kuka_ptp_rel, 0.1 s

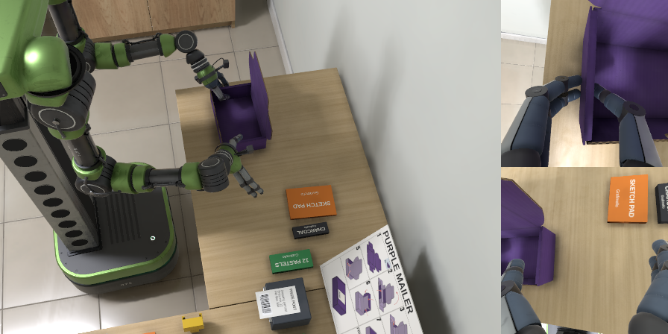R joints 20 -7 117 56 -93 67, 516 -237 911, 59 13 -80, 5 -99 -12, 126, tips 0 -94 132, 12 95 133, -12 96 132. L joints -3 -8 104 48 -72 75, 517 109 816, 49 -11 -86, -5 -99 9, 11, tips 0 16 145, 12 -12 145, -12 -12 145. Torso joints 637. Base. Camera 285 -1038 2434, 13 46 -88, 97 -24 2

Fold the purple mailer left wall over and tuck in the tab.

R: PTP_REL {A1 -0.35, A2 1.11, A3 -1.60, A4 -1.94, A5 3.90, A6 3.66}
L: PTP_REL {A1 -0.53, A2 0.65, A3 1.96, A4 -1.91, A5 -2.70, A6 3.25}
L: GRIP(32.6)
L: SET_thumb({thumb_x 0.0, thumb_y 2.2, thumb_z 0.0})
L: SET_index({index_x 0.0, index_y -2.6, index_z 0.1})
L: SET_middle({middle_x 0.0, middle_y -2.6, middle_z 0.1})
